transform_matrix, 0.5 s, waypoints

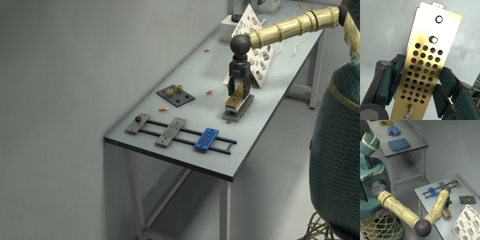R 616 -409 93, 0 0 -100, -100 0 0, 56. Base. Camera 13 1145 1140, 41 -70 -58, -88 -47 -5
matrix: 0.000 -1.000 0.003 0.616 -1.000 0.000 0.002 -0.409 -0.002 -0.003 -1.000 0.093; gripper: 0.056
base: 0.000 0.000 0.000

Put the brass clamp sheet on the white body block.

matrix: -0.001 -1.000 0.004 0.616 -1.000 0.001 0.002 -0.409 -0.002 -0.004 -1.000 0.088; gripper: 0.047
